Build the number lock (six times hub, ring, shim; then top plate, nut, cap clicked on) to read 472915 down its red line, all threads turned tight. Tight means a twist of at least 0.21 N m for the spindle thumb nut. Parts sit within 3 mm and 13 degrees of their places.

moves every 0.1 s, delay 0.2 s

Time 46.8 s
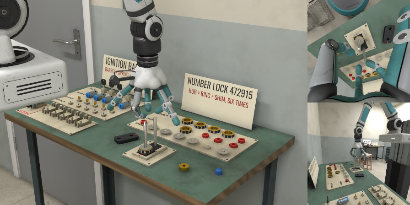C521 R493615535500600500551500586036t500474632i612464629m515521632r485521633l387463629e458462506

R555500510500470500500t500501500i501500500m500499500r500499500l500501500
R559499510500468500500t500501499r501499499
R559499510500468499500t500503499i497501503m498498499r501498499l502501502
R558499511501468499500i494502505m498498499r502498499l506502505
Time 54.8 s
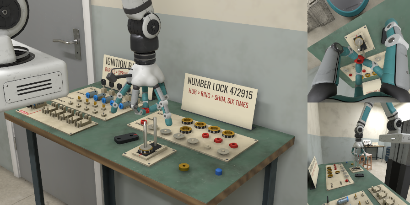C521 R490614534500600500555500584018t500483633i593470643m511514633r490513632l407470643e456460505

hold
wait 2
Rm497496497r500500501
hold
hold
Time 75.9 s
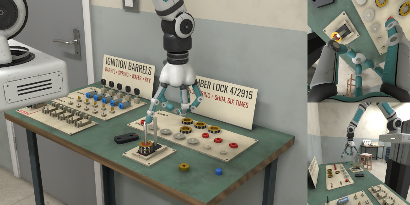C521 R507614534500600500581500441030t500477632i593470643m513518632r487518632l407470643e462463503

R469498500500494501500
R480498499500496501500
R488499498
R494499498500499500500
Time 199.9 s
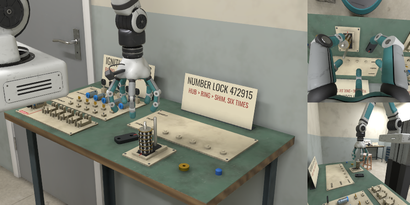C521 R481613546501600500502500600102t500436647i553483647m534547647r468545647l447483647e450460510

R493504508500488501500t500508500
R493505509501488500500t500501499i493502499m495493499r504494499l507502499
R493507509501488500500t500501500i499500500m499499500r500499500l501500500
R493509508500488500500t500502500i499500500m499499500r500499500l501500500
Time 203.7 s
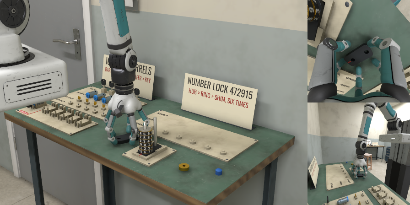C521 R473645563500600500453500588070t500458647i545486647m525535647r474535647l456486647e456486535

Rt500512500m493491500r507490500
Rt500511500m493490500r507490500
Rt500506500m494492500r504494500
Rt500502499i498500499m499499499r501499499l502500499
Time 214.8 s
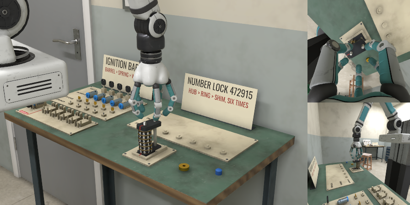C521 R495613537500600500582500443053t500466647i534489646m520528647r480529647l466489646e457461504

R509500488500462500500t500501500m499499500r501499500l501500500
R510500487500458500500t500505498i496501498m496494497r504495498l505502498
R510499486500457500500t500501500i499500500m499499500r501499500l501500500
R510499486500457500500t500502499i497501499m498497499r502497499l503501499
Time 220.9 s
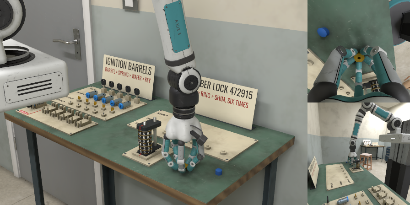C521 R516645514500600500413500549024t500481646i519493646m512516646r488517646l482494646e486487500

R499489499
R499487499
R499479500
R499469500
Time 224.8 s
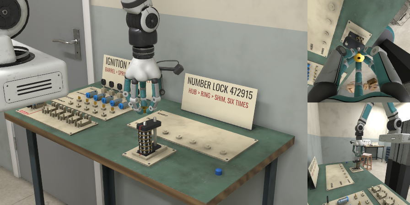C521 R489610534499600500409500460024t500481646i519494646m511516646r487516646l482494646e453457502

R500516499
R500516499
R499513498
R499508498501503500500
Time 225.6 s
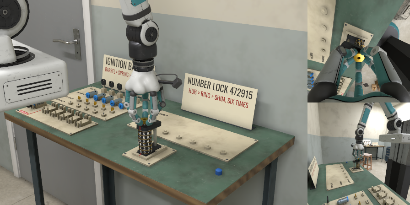C521 R489619534500600501402500481024t500481646i519494646m511516646r487517646l482494646e458463507

R499500498500553500500
R499500498500553501500
R499500498501553501500
R499500498500552500500
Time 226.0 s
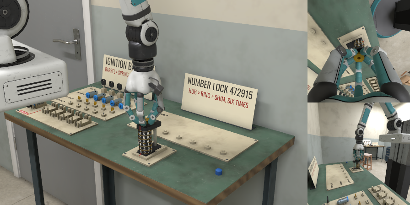C521 R489619534501600500418500557024t500481646i519494646m512516646r487517646l482494646e458463507

R499500499500552500500
R499500499500553500500
R499500499500553500500
R499500499500553501500
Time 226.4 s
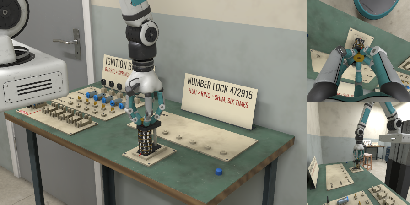C521 R489619534500600500483500598024t500481646i519494646m512516646r487517646l482494646e458463507

R499500499501553501500
R499500499501553500500
R500500499500553500500
R500500499500552500500
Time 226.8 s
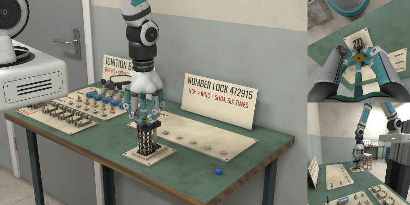C521 R489619534500600500558500581024t500481646i519494646m512516646r487517646l482494646e458463507

R500500499500552500500
R500500499501553500500t499509496i489506494r509490494l510501495
R500500499501553500500t499509496
R500500499500553500500t499509496
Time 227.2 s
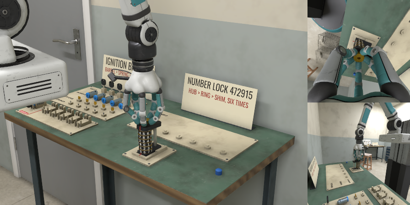C521 R489619534500600500600500506024t500481646i519494646m512516646r487517646l482494646e458463507

R500500499500553500500t499509496
R500500499501553500500t499509496
R500500499501553500500t499509496
R500500499501553500500t499509496
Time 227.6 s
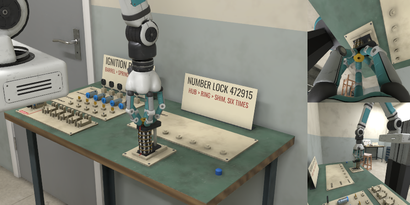C521 R489619534500600500574500432024t500481647i519494646m512516646r488517646l482494646e458463507

R500500499500553500500t499509495
R500500499500553500500t499509495
R500500498500552500500t499509495i489507494
R500500498501553500500t499509496
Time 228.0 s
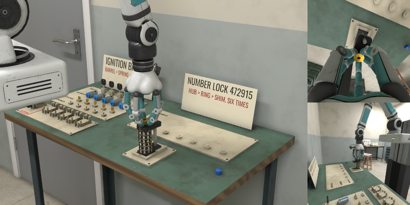C521 R489619534500600500513500401024t500481646i519494646m512516646r488517646l482494646e458463507

R500500498501543500500t499509496
R500500498500522500500t499509496
Rt499509496
Rt499509495
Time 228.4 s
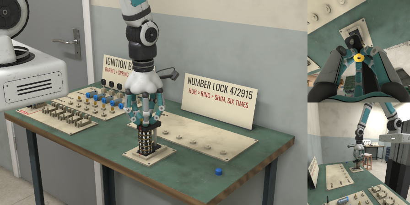C521 R489619534500600501448501414024t500481647i519494646m512516646r488516646l482494646e459463507

Rt499509495l509502496
R500500498500500500500t499505498i493504497m496494497r505494497l505501498
Rt500501500i499500500m500499500r501499500l501500500
Rt500499500i501500500m500501500r500501500l499500500
Rm500501500r500501500
R500501498500490500500t500499499i501500499m500501499r500501499l499500499
R500500498500469500500t500499500i501500500m501501500r499501500
R499500498500453500500t500496500i504499500m503503500r498504500l496498500
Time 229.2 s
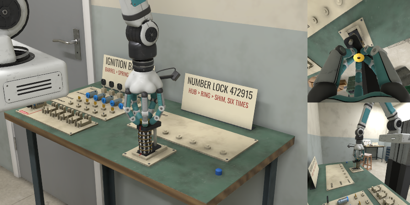C521 R489619534500600500448500415027t500479647i520493647m512518647r487518647l480494647e459463507

R499499499500448500500t500496500r498503500
R500499499500447500500r499502500l496499500
R501499499500447500500l498500500
R500499498500448500500
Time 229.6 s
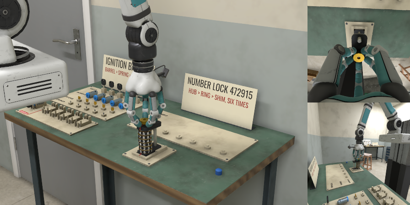C521 R489620534500600500504500400033t500476647i523493646m514520647r485520647l477492646e459463507

R500499499500448500500
R500499499500448500500
R500499499500448500500
R500499498500447500500
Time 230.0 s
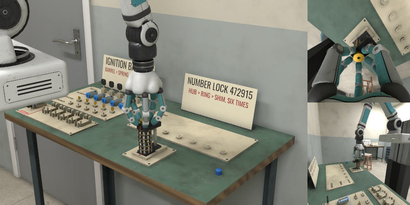C521 R489619534500600500574500433036t500474647i524492647m515521647r485521647l476492646e459463507

R500500498500447500500
R499500499500448500500
R499499499500448500500
R500499499500447500500
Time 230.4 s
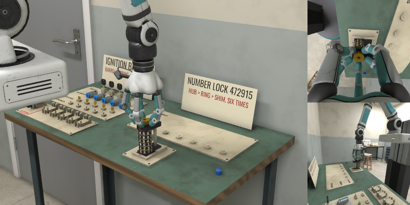C521 R489620534500600500600500506036t500474647i524492647m515521647r485521647l475492646e459463507

R500499499500447500500
R500499499500448500500
R500499498500448500500
R500499498500448500500
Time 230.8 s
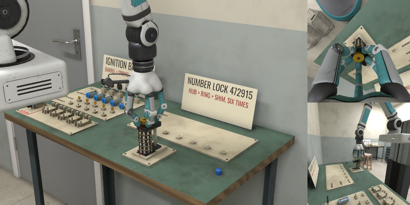C521 R489620534500600500566500575036t500474647i524492647m515521647r485521647l475492646e459463507

R500499499500448500500
R500500499500447500500
R499500499500447500500
R499499498500448500500
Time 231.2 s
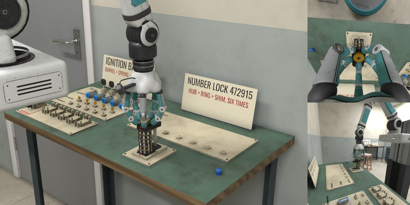C521 R489619534500600500483500599036t500474647i524492647m515521647r485521647l475492646e459463507

R500499498500448499500
R500499499500447499500
R500499499500447500500
R500499499500448500500t500502500i498500500m499499500r501499500l501500500
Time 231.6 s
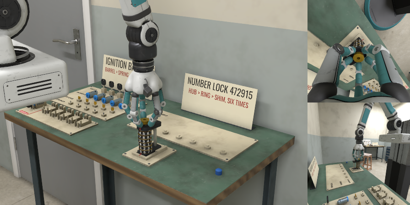C521 R489620534500600500424500565036t500474647i524492647m515521647r485521647l475492646e459463507

R500499498500448500500t500505500i495501500m497496500r503496500l504501500
R499499498500449500500t500505500
R500500499500465500500t500505500i495502500m497496500r503496500l504501500
R500500499500485500500i495502500m497496500r503496500l504501500
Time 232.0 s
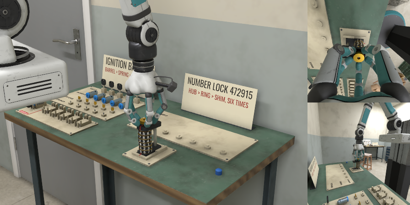C521 R489619534500600500402500482031t500477647i522493647m514519647r486519647l477493646e459463507

Rt500500499i495502500m500499500r500499500l504501501
Rt500500499i500500499l505502500
R500500499501517500500t500505498i495502497m497495497r504495497l504501498
R500500499501539500500t500509497i491503495m494491495r507491495l508503495
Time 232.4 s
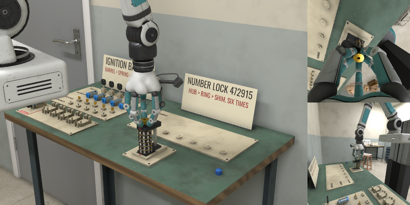C521 R489619534500600500408500460027t500478647i519494648m512517647r487517648l480493647e459463507

R500499498500550500500t500510496i488504494m492490494r507489494l509502494
R499499498500553500500i487505494m492489494r507489494l511503494
R499499499500553500500t500509495i488505493m492489493r507488493
R500499499500553500500
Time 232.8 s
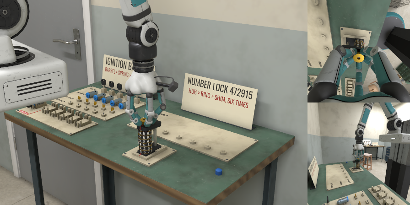C521 R489620534500600500400500506025t500480647i518493647m512516647r488517647l481494647e459463507

R500499499500553500500m492490494l512502494
R500499499501553500500
R500499499501552500500
R500499499500552500500t500509496i489506494
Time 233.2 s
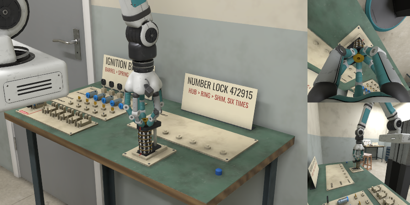C521 R489620534500600500435500576024t500480646i518493646m511516647r489517647l481494646e459463508

R500499499500553501500
R500499499501553500500
R500499498500553500500
R500499498500553500500
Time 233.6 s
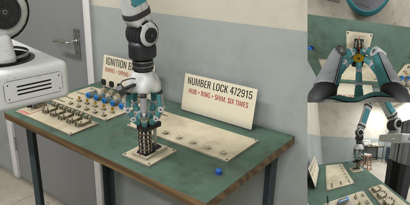C521 R489620534500600500519500598024t500480647i518494646m511516647r488517647l481494646e459463508

R500499499501553500500
R500499498501552500500
R500499498500552500500
R500499499500553501500
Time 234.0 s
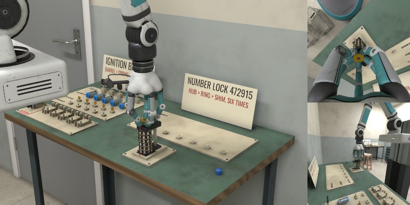C521 R489620534500600500577499563024t500480647i518494646m511516647r488517647l481494646e459463508

R500499499501553500500i490506494m494491494r505489494
R500499498500553500500
R499499498500553500500
R499499498500553500500
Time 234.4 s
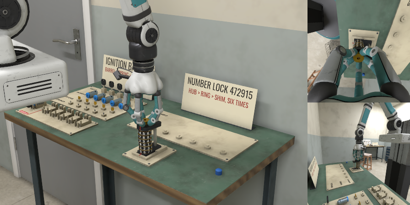C521 R489620534500600500598500479023t500480646i518494646m510516646r489516646l482494646e459463508

R500499498501552500500
R500500498501552500500
R499499498500553500500
R499499498500553500500
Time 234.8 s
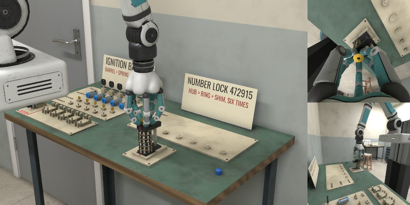C521 R489620534500600500562500422024t500480647i518494646m510516646r489517646l481494646e459463507

R499500499500553500500m494489494r505487494l512503493
R499499499500553500500
R500499499501546500500
R500499499501526500500
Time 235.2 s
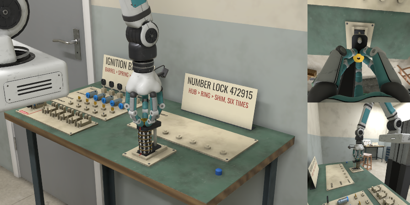C521 R489620534500600500487500401021t500481646i517494646m510515646r489515646l483494646e459463508

R500499499500508500500
Rm496491496l510504495
hold
Rt500504498i494503497m498495497r502493496l506503497
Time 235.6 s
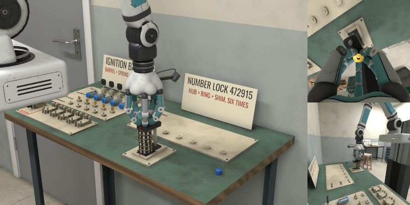C521 R489620534500600500447500415018t500482646i516495645m509513645r490514646l484494645e459463508

R499499499500501500500t500501499i498501499m499498499r501498499l502501499
Rt500500499i500500499m500500499r500499500l501500500
Rt500500499i500500499r500499499l501500499
R499499499500493500500r499500500l499499500
R500499499500473500500t500499500i501500500m501501500l499499499
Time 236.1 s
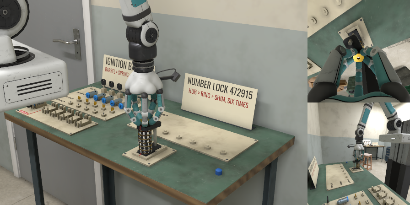C521 R489620534500600500446500416021t500481646i517495646m510515646r489515646l482494645e459463508

R500499499500455500500t500496500i503499500m502503500r498503500l496499500
R500499499500448500500t500495500i504498500m503503500r498503500l496499500
R500499499501448500500i504498500m503502499l496499500
R500500499500448500500t500499500m502501499
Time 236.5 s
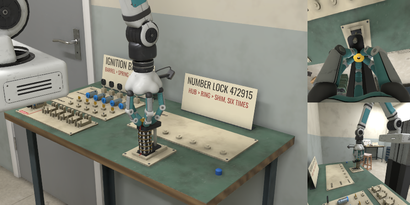C521 R489620534500600500480500402025t500479646i519495646m510517646r488516646l481492645e459463508

R500500498500447500500i501500500m501500500l499500500
R500499498500447500500m501501500r499502499
R500499498500448500500t500499501m501501501r499502500l500501501
R499499499500448500500i501499501l499501501
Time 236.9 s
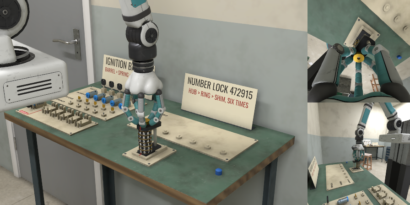C521 R489620534500600500556500417031t500476646i523493646m513519645r486518646l478492645e459463508

R499499499500448500500m501501501l499500501
R500499499500447500500m501501501r499501501l499500501
R500499499500447500500t500499500
R500500498500448500500
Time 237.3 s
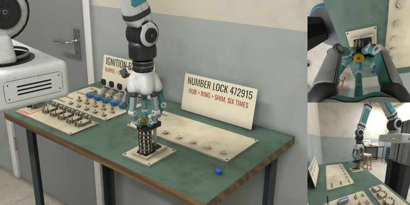C521 R489620534500600500600500491033t500475646i524492646m514520646r485520646l477492646e459463508

R500500498500448500500l499500500
R500499499500447500500i501500500
R500499499500447500500
R500499499500448500500
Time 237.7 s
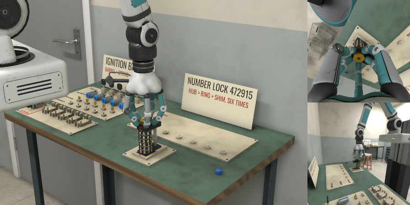C521 R489620534500600500582500557035t500474646i524492647m515521646r485520647l476492647e459463508

R500499498500448500500
R500499498500447500500
R499499499500447500500
R499499499500448499500
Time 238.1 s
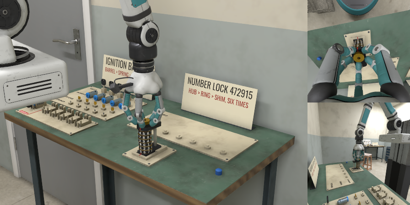C521 R489620534500600500517500599035t500474646i525492647m515521647r485520647l475492646e459463507

R500499499500448499500
R500499499500448500500
R500500499500448500500
R500500498500447500500
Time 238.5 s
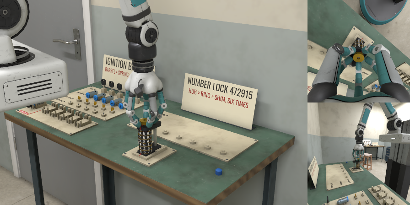C521 R489620534500600500441500581035t500474646i525492647m515521647r485520647l475492646e459463508

R500499498500447500500t500501500i499500500m500499500r501499500l501500500
R500499499500448500500t500504500i496501500m498496500r503496500l504501500
R499499499500448500500t500505500i495501500m497496500r504496500
R499499499500461500500t500505500m497496500r504495500l504502500
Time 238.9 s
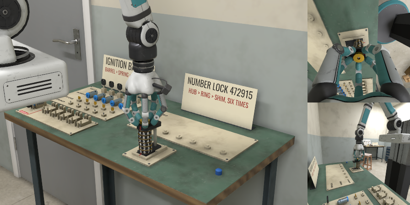C521 R489620534500600500400500505035t500475646i524492647m515520647r485520647l476492646e459463508

R500499498501482500500t500505500i495502500m497496500r504495499l505502500
R500499498501495500500t500505500i495502500m497496500r504495499
R500500498500499500500t500499500i495502500m500500499r501499500l505501500
R500500499500513500500i494502500m501501500l500500499
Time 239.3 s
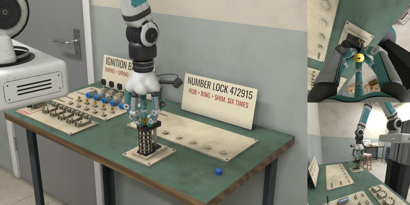C521 R489620534500600501408500460023t500480647i520494647m512516647r489515647l480494647e459463507

R500500499500535500500i494502500l499500500
R500499499500549500500t500501500i498500499m500499500r501498499l502501499
R499499499500552500500t500505498i494503495m496495497r504493496l507502497
R499500499500553500500t500509497i490505493m493491495r507489494l512504495
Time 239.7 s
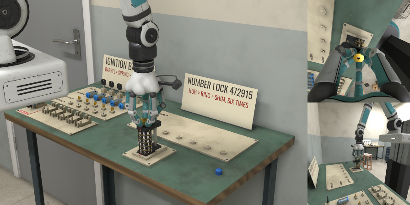C521 R489620534500600500401500483024t500479647i516494648m512516647r490516647l482494646e459463507

R500500499500553500500t500510495i486506491m492490493r508486492l514504493
R500499499501553500500m493490494
R500499499501553500500i487507493r506486492
R500499499500553500500i489507494r505487493
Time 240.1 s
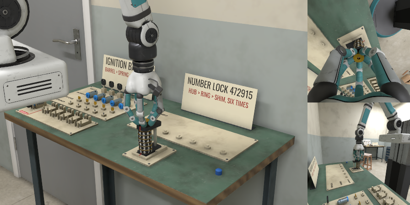C521 R489620534500600500419500558023t500480647i516493647m512515646r491517647l482495647e459463508

R500499499500552501500
R500499499500552501500
R500499498500553500500
R500499498500553500500
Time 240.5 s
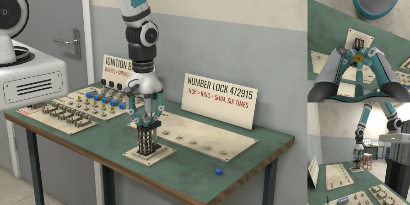C521 R489620534500600500485500599019t500482646i515493647m510513645r492515647l483495646e459463508

R500499498501553500500t500506497i488508492r504486493l513503493
R500499498501553500500
R500500498500553500500t500506497i488505493r505488493l512503494
R500500498500552500500
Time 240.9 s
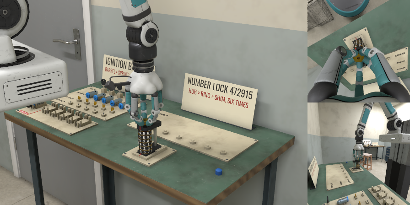C521 R489620534500600501568499573017t500483645i514494647m510513645r492515646l484495646e459463507

R499500498500552500500
R499500498500553501500
R499500498501553501500
R499500498500553500500i489508493
